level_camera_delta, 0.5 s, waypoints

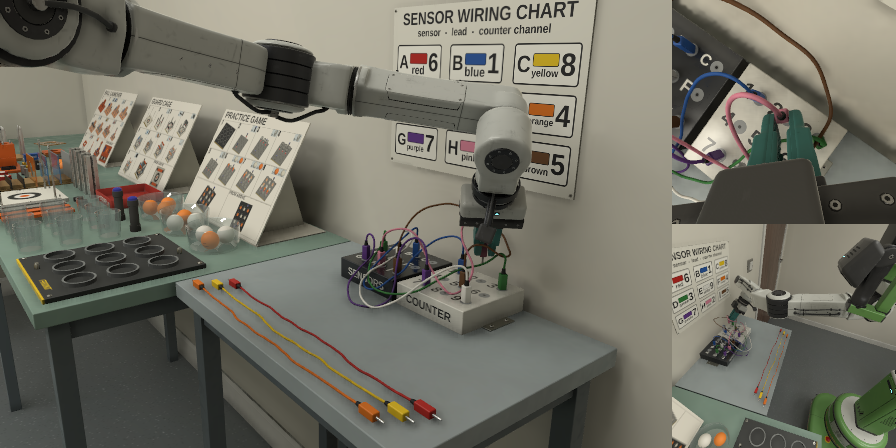R 247 309 927, 8 84 54, 99 1 -15, 11. Base. Camera 418, 0 28 96, 100 0 0

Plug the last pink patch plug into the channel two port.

R500528500500500500489 B500500500
